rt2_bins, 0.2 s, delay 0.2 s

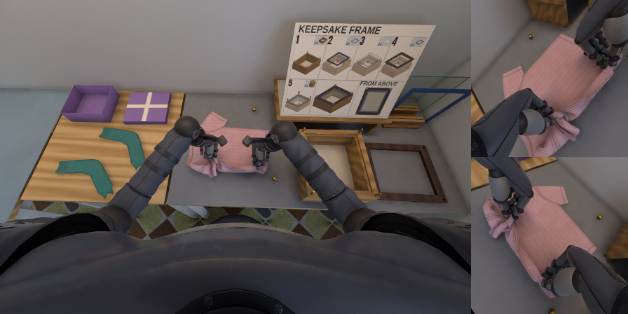R 379 -83 824, -49 5 -87, 84 29 -46, 0, tips 15 36 126, 21 50 125, 3 51 126, -12 47 122, -28 49 109. L 404 94 823, -42 4 -91, -84 36 41, 0, tips 13 -48 123, 22 -58 128, 3 -49 126, -13 -47 122, -28 -49 109. Base. Head 0 66. Camera 110 0 1499, 41 0 -91, 0 -100 0

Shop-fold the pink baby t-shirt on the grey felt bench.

0 128 128 128 128 128 128 255 128 128 128 128 128 128 128 128 128 128 128 128 128 128 128 130 128 126 128 128 128 255 128 128 128 128 128 128 128 128 128 128 128 128 128 128 128 128 128 128 128 128
